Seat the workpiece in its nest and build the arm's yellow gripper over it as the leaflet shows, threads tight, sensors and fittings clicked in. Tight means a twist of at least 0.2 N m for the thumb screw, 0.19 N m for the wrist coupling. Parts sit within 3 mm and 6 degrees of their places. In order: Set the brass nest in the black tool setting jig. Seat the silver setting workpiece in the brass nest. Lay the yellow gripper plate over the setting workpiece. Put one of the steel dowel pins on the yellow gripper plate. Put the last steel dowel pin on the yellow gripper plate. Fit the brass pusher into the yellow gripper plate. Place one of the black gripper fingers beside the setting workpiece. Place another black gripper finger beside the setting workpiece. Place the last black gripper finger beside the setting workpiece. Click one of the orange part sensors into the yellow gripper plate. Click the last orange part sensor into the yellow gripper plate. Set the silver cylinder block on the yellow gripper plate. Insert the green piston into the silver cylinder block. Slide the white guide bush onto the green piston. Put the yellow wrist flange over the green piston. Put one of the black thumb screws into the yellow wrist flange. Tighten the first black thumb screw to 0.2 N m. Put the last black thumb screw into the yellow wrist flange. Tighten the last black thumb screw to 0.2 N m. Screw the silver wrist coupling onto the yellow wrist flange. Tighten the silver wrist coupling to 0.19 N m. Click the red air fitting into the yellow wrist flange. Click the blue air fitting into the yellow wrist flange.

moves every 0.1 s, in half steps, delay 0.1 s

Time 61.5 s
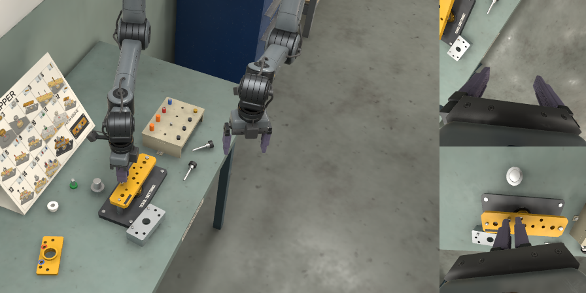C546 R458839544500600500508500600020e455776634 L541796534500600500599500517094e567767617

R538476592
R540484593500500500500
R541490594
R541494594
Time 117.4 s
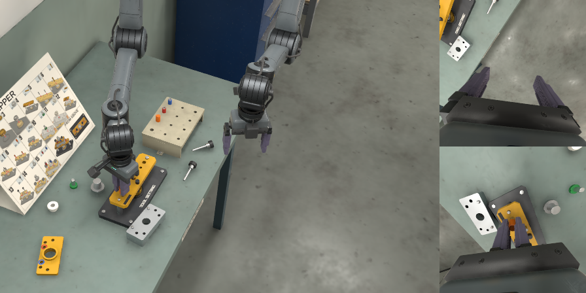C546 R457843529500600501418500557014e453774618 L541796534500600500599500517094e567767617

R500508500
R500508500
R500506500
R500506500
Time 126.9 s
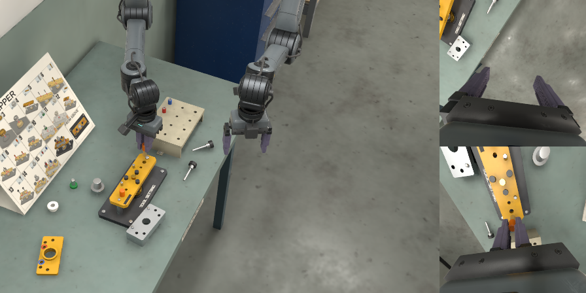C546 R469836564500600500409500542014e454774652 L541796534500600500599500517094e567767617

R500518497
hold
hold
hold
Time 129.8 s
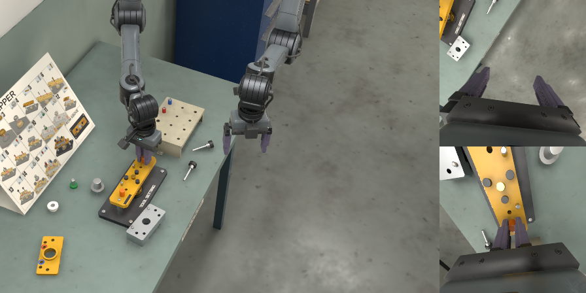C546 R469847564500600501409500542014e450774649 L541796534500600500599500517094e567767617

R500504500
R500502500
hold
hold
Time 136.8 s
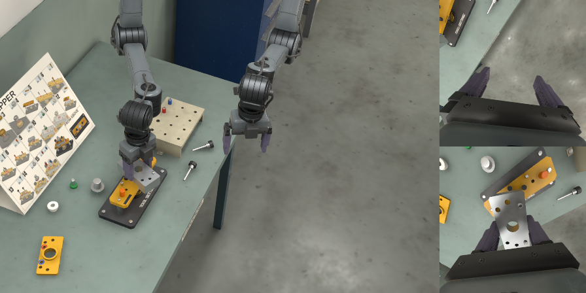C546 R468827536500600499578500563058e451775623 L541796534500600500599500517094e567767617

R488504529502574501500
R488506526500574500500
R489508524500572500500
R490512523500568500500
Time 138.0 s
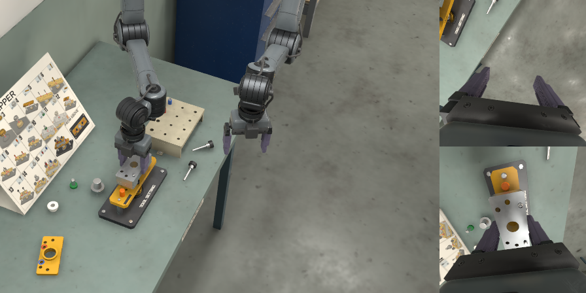C546 R463836547500600500594500466058e453776629 L541796534500600500599500517094e567767617

hold
R500496497
R498496496
hold
hold
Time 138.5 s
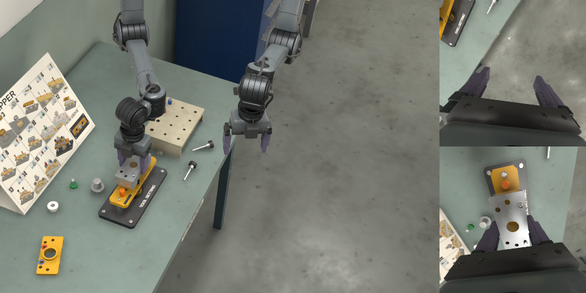C546 R463836546500600500594500466058e453776629 L541796535500600500599500517094e567767617

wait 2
R500500500
R499502502
R499506502
R498508499
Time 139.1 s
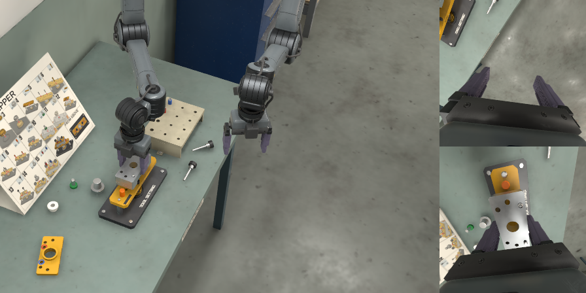C546 R463837547500600500594500466058e455776629 L541796535500600500599500517094e567767617

R501508498
R501506498
R498506499
R498506499
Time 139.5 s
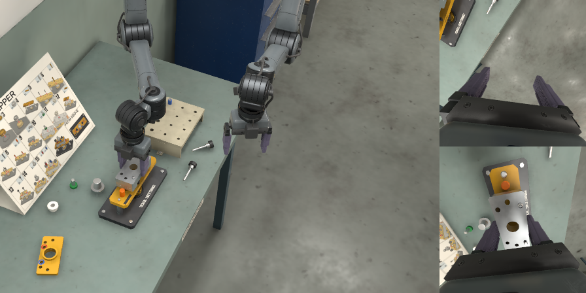C546 R463839547500600500594500466058e457776629 L541796535500600500599500517094e567767617

R500508500
R500508500
R500506500
R501506498
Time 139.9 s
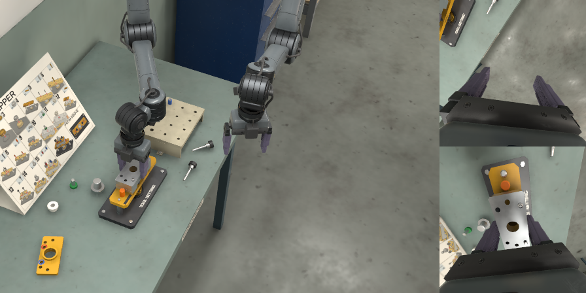C546 R463841547500600500594500466058e460776630 L541796535500600500599500517094e567767617

R498508499
R498504499
R500500500
hold
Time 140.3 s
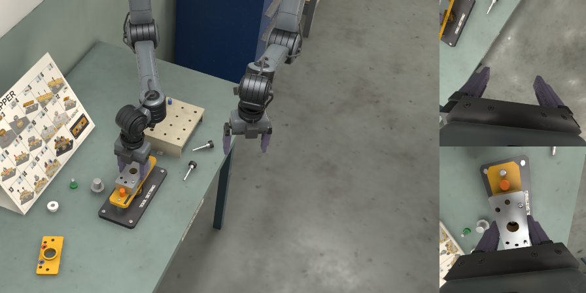C546 R463843546500600500594500466058e461775630 L541796534500600500599500517094e567767617

hold
R500500500500500500500
R500502500500500500514
R500502500500500500510
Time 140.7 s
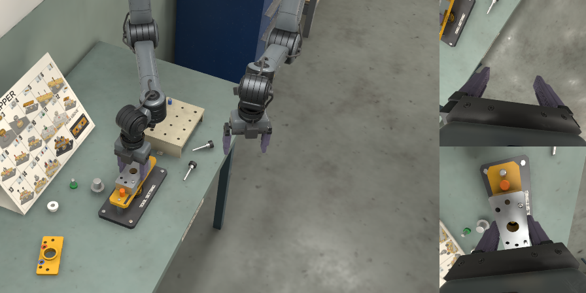C546 R463843546500600500594500466058e461775630 L541796534500600500599500517094e567767617

hold
hold
hold
hold
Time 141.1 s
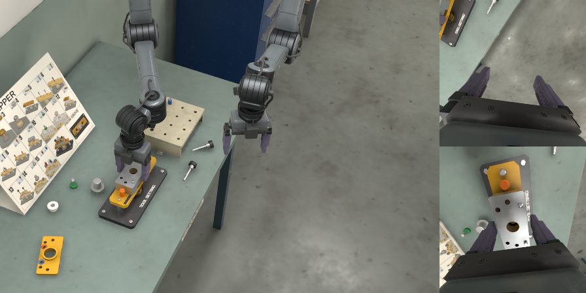C546 R463843546500600500594500466068e461775630 L541796534500600500599500517094e567767617

R497488500
R494468501500498500500
R476460502500480500500
R448466503500454500500
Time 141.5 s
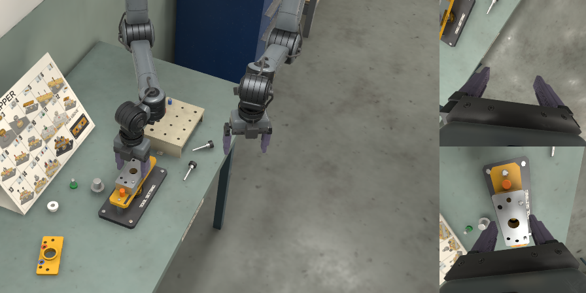C546 R462838546500600500595500469068e457776630 L541796534500600500599500517094e567767617

R424478505500436500460
R411492508500430500460
R406502509500428500460
R404512507500426500500
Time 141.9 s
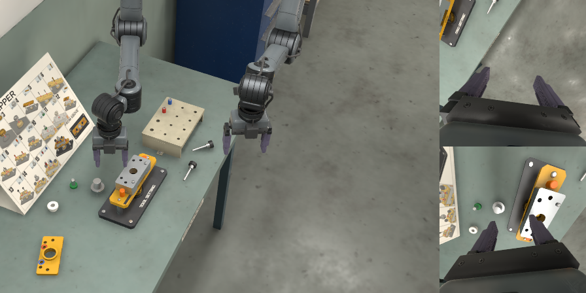C546 R442835548500600500597500524061e453776635 L541796534500600500599500517094e567767617

R405522506500428500463
R408530505499430502500
R420540507499436502500
R438546506499446502500
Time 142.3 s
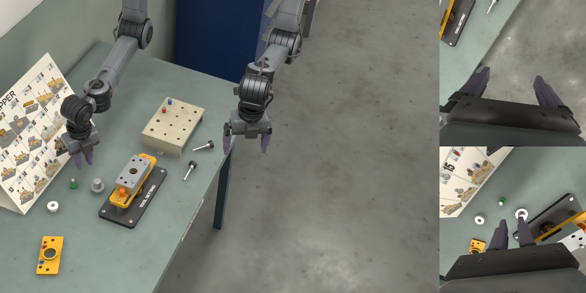C546 R422842549501600500571499571024e455776632 L541796534500600500599500517094e567767617

R460546503499464502500
R477538500500482500500
R490526500
hold
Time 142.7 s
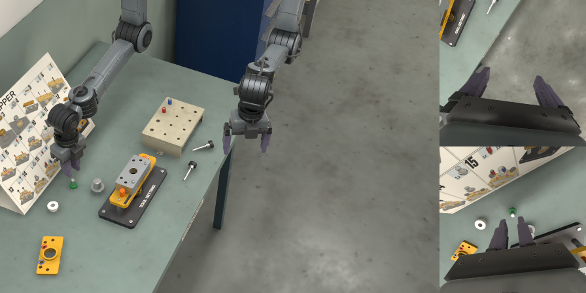C546 R416850550501600500557499582024e455776629 L541796534500600500599500517094e567767617

hold
Re507502498
hold
hold
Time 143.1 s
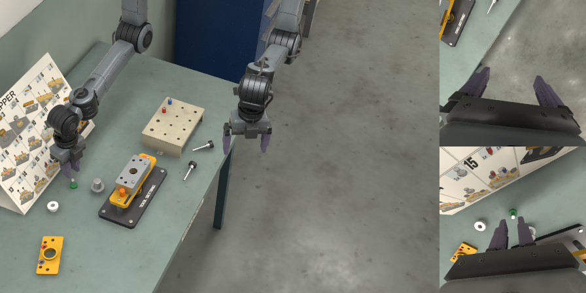C546 R416850550501600500557499582024e455776628 L541796534500600500599500517094e567767617

hold
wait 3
R499502502
hold
hold
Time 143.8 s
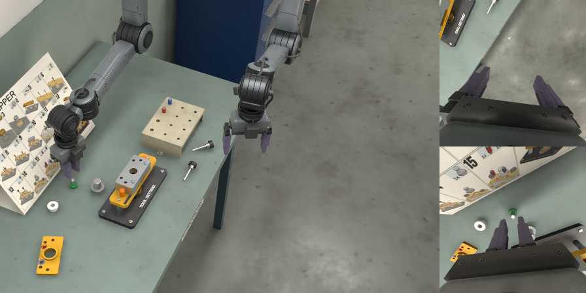C546 R416850550501600500557499582024e455776628 L541796534500600500599500517094e567767617

hold
R503516500
R503532500
R503532500
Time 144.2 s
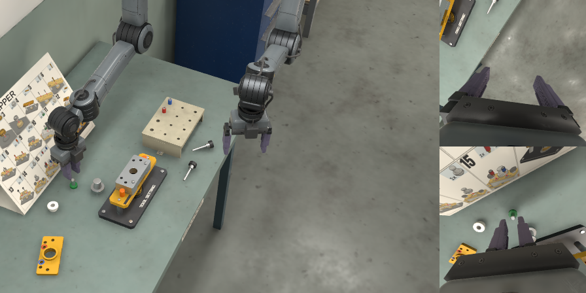C546 R416854550501600500557499582024e456776627 L541796534500600500599500517094e567767617

R500526500
R497520500
R500514500
R501512498
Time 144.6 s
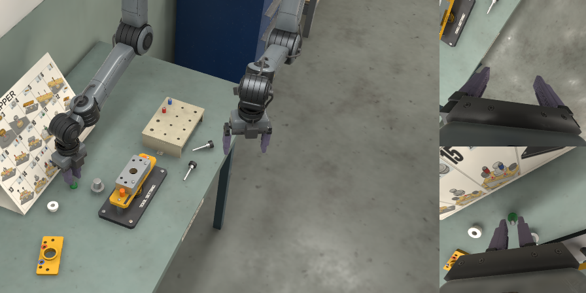C546 R416859550501600500557499582024e455776626 L541796534500600500599500517094e567767617

R500512500
hold
hold
R501500498499500502476
